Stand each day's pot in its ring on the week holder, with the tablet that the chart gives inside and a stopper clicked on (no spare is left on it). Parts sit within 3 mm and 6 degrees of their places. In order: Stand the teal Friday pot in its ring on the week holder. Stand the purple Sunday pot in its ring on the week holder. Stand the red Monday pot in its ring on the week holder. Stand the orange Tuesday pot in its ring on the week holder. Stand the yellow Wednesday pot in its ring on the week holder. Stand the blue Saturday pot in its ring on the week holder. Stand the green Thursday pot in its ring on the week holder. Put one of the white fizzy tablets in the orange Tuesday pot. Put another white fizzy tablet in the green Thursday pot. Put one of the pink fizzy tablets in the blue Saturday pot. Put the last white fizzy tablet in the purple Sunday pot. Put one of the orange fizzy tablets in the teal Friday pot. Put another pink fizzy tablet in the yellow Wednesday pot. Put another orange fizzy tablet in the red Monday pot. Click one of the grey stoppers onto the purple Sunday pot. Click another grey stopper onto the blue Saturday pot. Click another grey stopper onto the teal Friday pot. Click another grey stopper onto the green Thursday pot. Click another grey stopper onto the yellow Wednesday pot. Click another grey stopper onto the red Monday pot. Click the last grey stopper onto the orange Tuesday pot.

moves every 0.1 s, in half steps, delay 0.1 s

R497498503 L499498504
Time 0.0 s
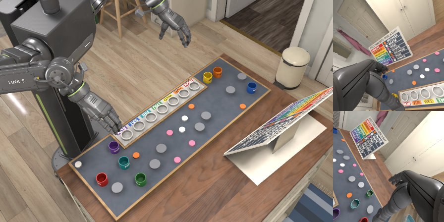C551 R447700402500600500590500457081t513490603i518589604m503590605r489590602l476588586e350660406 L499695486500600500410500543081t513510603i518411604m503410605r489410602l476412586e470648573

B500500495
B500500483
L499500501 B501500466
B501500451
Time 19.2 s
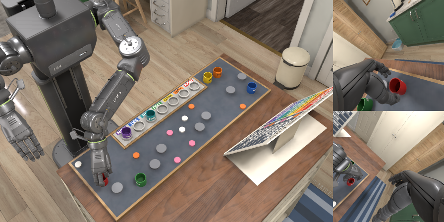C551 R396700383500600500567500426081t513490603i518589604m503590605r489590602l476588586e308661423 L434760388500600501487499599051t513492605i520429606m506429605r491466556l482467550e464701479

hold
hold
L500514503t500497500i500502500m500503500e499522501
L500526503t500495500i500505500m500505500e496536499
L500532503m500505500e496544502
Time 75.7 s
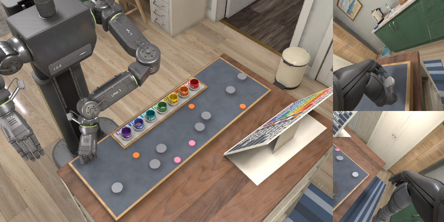C551 R396700383500600500567500426081t513490603i518589604m503590605r489590602l476588586e308661423 L422767414500600499511501599012t514478590i514445592m505463556r492467551l482467546e478717492

L610452579
L611452580
L610456579r500499499l500499499
L603470575
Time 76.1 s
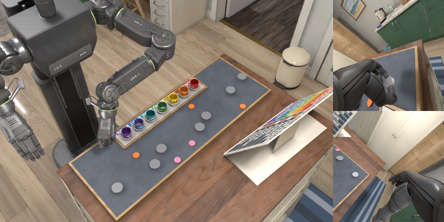C551 R396700383500600500567500426081t513490603i518589604m503590605r489590602l476588586e308661423 L439760427500600499511501599012t514478590i514445592m505463556r492466551l482467546e492711507

L591488567
L569508552
L548522537
L526522522
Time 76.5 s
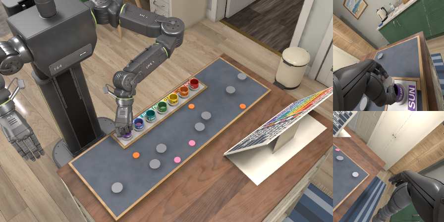C551 R396699383500600500567500426081t513490603i518589604m503590605r489590602l476588586e308661423 L451760435500600499511501599012t514478590i514445592m505463556r492466550l482466545e498711520

hold
hold
hold
hold
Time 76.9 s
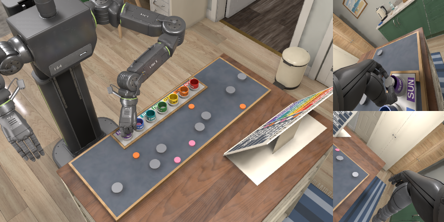C551 R396700383500600500567500426081t513490603i518589604m503590605r489590602l476588586e308661423 L453762436500600500511500599012t514478590i514445592m505463556r492466550l482466545e499711522

L500500503i500503499
Lt500499500i500501500
Lt500501500i500499500
L500498500t500502500
L505492491t500503500i500499500
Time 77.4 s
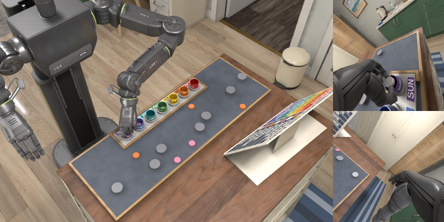C551 R396700383500600500567500426081t513490603i518589604m503590605r489590602l476588586e308661423 L453762436500600500511500599013t514479590i514444592m505463556r492466550l482466545e499712522

L512484476t500503500i500498500
L524482448500498500500t499505500i499493500m500500501r500500501l500500501e491482469
L533486424t499503500m500500504r500500502e480484448
L541504407m500500505r500500504e473496439
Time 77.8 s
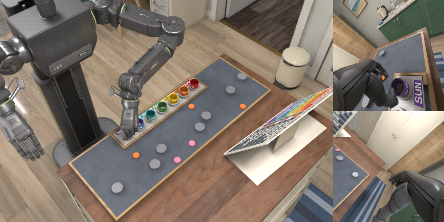C551 R396699383500600500567500426081t513490603i518589604m503590605r489590602l476588586e308661423 L456760430500600500511500599021t514484590i514438592m505463557r492466551l482466546e497710517

L543524403m500500504r500500504l500500501e467510436
L536548421m500500503r500500502l500500501
L525560447r500500502l500500501
L513548474l500500501
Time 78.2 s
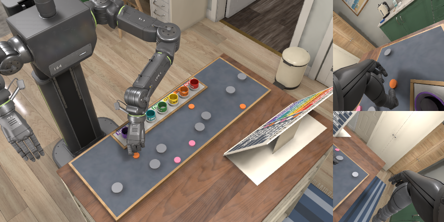C551 R396700383500600500567500426081t513490603i518589604m503590605r489590602l476588586e308661423 L462766416500600501511499599022t513484590i513436592m505464562r492466555l482466547e493712509

L505530491l500500501
Ll500500501
Ll501501503
hold
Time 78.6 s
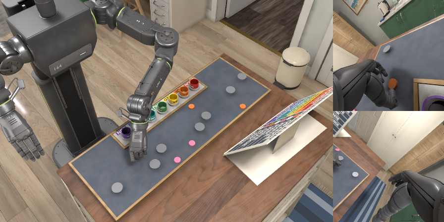C551 R396699383500600500567500426081t513490603i518589604m503590605r489590602l476588586e308661423 L462770415500600500511500599022t513484590i513436592m505463562r492466556l482466549e492714507

hold
L500510503t501497500i501503500
L500518503t501495500i501505500
L500522503i501505500
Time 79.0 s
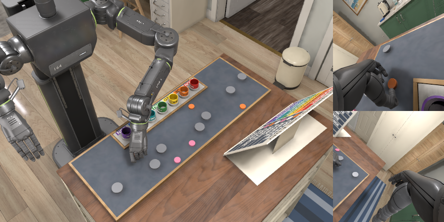C551 R396700383500600500567500426081t513490603i518589604m503590605r489590602l476588586e308661423 L462771415500600500511500599018t514482591i514439592m505463562r492466556l482467550e491715507

L499518501i500506500
L499512501i500505500
Lt500498500i500506500
Lt499501500i500501500
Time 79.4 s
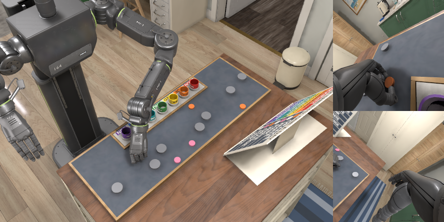C551 R396699383500600500567500426081t513490603i518589604m503590605r489590602l476588586e308661423 L462773414500600500511500599013t514479591i514445592m505463562r492466556l482467550e491716507

L500500506t500499499i501503499m500500499r500500498l500500498
L505488513t500498499m500500497
L506474525t501496499i501504499r500500497l500500498
L516460550i500504499m500500497l500500498
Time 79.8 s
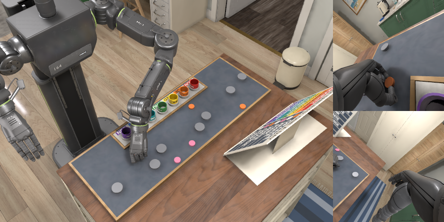C551 R396700383500600500567500426081t513490603i518589604m503590605r489590602l476588586e308661423 L463772416500600500511500599012t514479590i515445592m505463560r492466554l482467548e492716508

L525450581m500500497r500500498e542466570
L533442608r500500498l500500498
L537436623m500500498r500500498
L540434632
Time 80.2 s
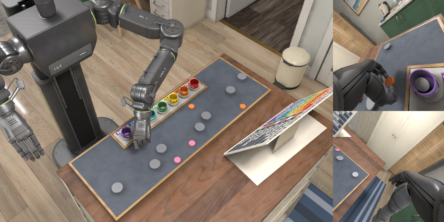C551 R396699383500600500567500426081t513490603i518589604m503590605r489590602l476588586e308661423 L467764430500600499510501599011t515478591i514445592m505463557r492466551l482467546e499710522

L541440635
L539466630
L534494618
L527522591t499498499r500499499l500499499
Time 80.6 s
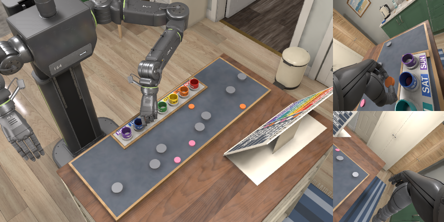C551 R396699383500600500567500426081t513490603i518589604m503590605r489590602l476588586e308661423 L473757449500600499510501599011t515478591i514445592m505463556r492466551l482467546e503707543

L517534563
L508530535
hold
hold
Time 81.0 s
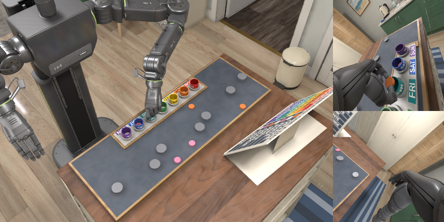C551 R396699383500600500567500426081t513490603i518589604m503590605r489590602l476588586e308661423 L475762457500600500510500599011t514478591i514445592m505463556r492465550l482466545e503708551

hold
L500500503
hold
Lt500499499i501504499
Li500501500
L499500501t500501500i500499500
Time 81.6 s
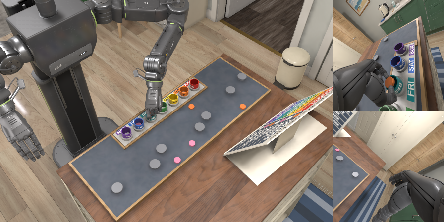C551 R396699383500600500567500426081t513490603i518589604m503590605r489590602l476588586e308661423 L475762457500600500511500599011t514478591i515445592m505463556r492465550l482466545e503708551

Lt500502500
L500498500t500503500i500499499
L507488496t500503500i500498499
L518480487500502500500t499505500i499493500m500500501r500500501l500500501
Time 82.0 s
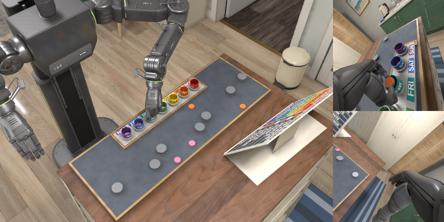C551 R396699383500600500567500426081t513490603i518589604m503590605r489590602l476588586e308661423 L476762457500600500511500599015t514480591i514443592m505463556r492465550l482466545e503708551

L543482469500512500500i499494500m500500503r500500502e502484477
L565492451500522500500m500500505l500500502
L587506434500528500500r500500502l500500502
L598520425500532500500m500500503
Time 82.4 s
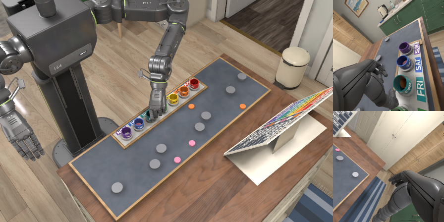C551 R396699383500600500567500426081t513490603i518589604m503590605r489590602l476588586e308661423 L482760452500600501518499598022t513485591i513437592m505464560r492465551l482466546e503707546

L607526419499532499500r500500502l500500501
L608530418499532499500l500500501
L607530419497532500500r500500502l500500501
L601530422497532500500r500501502l501501502
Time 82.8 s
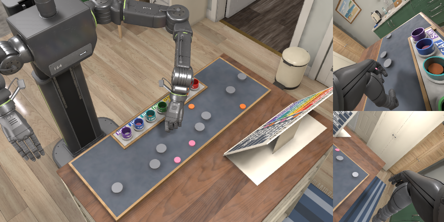C551 R396699383500600500567500426081t513490603i518589604m503590605r489590602l476588586e308661423 L499764439500600501535499594022t513485591i513437592m505464562r492465554l482466548e501712531

L587530434497524500500
L569528447
L542520468
hold
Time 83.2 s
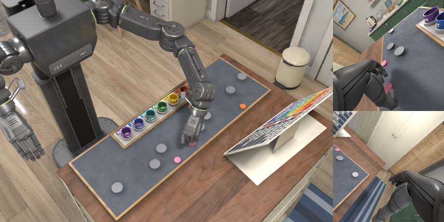C551 R396700383500600500567500426081t513490603i518589604m503590605r489590602l476588586e308661423 L513769428499600500546500589022t513485591i513437592m505464562r492466555l482467550e494716513

hold
hold
L500500503
hold
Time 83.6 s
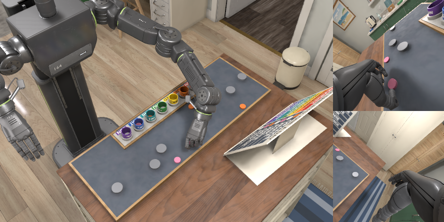C551 R396699383500600500567500426081t513490603i518589604m503590605r489590602l476588586e308661423 L515770427500600500546500589022t513485591i513437592m505464562r492466555l482467550e493716511

hold
L499510501t500497500i500503500
L499518501t501495500i501505500
L499522501i501505500
L500518503t501497500i501505500
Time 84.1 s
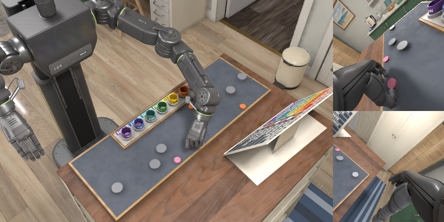C551 R396699383500600500567500426081t513490603i518589604m503590605r489590602l476588586e308661423 L515771427500600500546500589017t514482591i514441592m505464562r492466555l482467550e492717510

L497512503t500498500i500505500
Lt500498500i500505500
Lt500501500i500501500
L499500504t500499499i500502499r500500499
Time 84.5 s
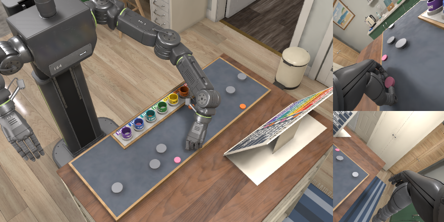C551 R396699383500600500567500426081t513490603i518589604m503590605r489590602l476588586e308661423 L515773427500600500546500589013t514480591i514445592m505464562r492466555l482467550e492718510

L497488509t500498499m500500497r500500498l500500498
L496472518t500496499i500503499r500500497e518482528
L488458541501492499500m500500497l500500498
L479454571500484500500i500504499m500500497r500500498l500500498
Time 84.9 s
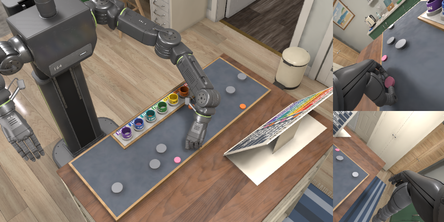C551 R396700383500600500567500426081t513490603i518589604m503590605r489590602l476588586e308661423 L515771428500600500546500589012t514479590i515445591m505464559r492466553l482467548e495716514

L469456600500478500500r500500498
L462460621499474501500m500500498l500500498
L457466633499474501500e531464659
L453470637500474503500r499499499l500499499
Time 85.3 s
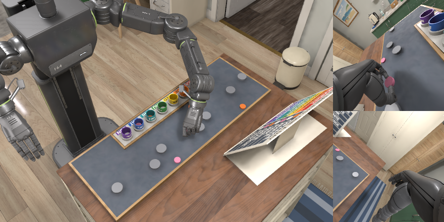C551 R396699383500600500567500426081t513490603i518589604m503590605r489590602l476588586e308661423 L511765442501600500535500594011t514478590i514445592m505463556r492467551l482467546e502711538

L452474639500474503500
L453476637500474503500
L456482629500472503500
L462490616501474501500
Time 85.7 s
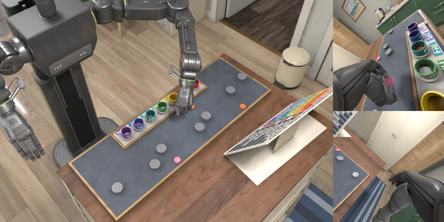C551 R396699383500600500567500426081t513490603i518589604m503590605r489590602l476588586e308661423 L503761464501600500521500598011t514478590i514445592m505463556r491466550l482466545e502706562

L470502590501482501500
L479514563501490501500
L487516537
L493510519
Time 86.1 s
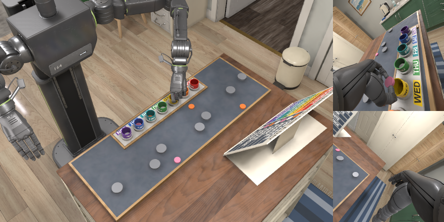C551 R396699383500600500567500426081t513490603i518589604m503590605r489590602l476588586e308661423 L499761477501600500512500599011t514478590i514445592m505463556r491466550l482466545e498706574

hold
hold
hold
hold
L499500501t500499499i500504499
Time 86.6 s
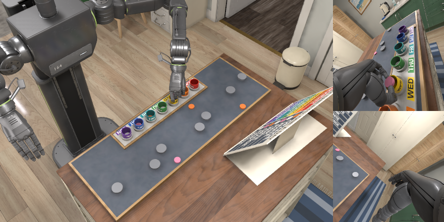C551 R396699383500600500567500426081t513490603i518589604m503590605r489590602l476588586e308661423 L498762479500600500511500599011t514478590i514445592m505463556r491466550l482466545e498706575

L499502501t500499500i500501500
Lt500501500i500499500
L500498500500502500500t500502500
L508492500500514500500t500502500i500498500
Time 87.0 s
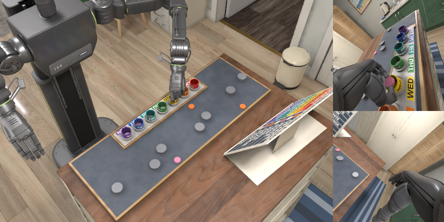C551 R396699383500600500567500426081t513490603i518589604m503590605r489590602l476588586e308661423 L498762479500600500511500599013t514479591i514443592m505463556r491466550l482466545e498706575

L521484495500526500500t500503500i500498500
L545482487500536500500t499505500i499494500m500500501r500500501l500500501
L566486477500542500500i499495499m500500503r500500502
L580506474500544500500m500500505r500500504l500500502
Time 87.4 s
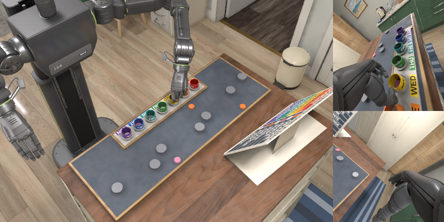C551 R396699383500600500567500426081t513490603i518589604m503590605r489590602l476588586e308661423 L503760477500600501525499597019t514483591i514439592m505464557r491466551l482466546e499706571

L581528472499544501500e518518423
L563548480497544500500m500500503r500501502e514524427
L541556486497542500500r500500502l500500501
L520544494499532499500l500500501
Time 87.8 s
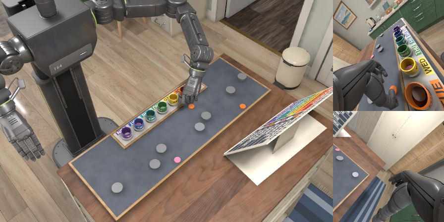C551 R396699383500600500567500426081t513490603i518589604m503590605r489590602l476588586e308661423 L515765473499600500547500588022t513485591i514437591m505464562r491466554l481466547e502709559

L507526498
hold
Ll501501502
hold
